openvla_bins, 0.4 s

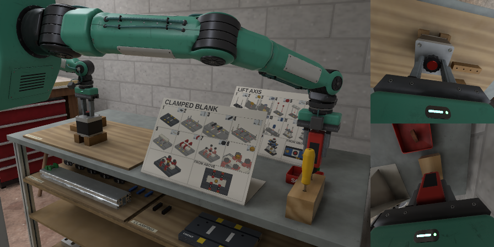R 390 82 894, -1 96 27, 84 16 -52, 42. L -455 -49 1397, 0 96 28, -84 -16 52, 39. Base. Camera 490, 0 -96 -28

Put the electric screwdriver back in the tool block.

128 128 128 128 128 128 66 128 128 128 128 128 128 47 128 128 128
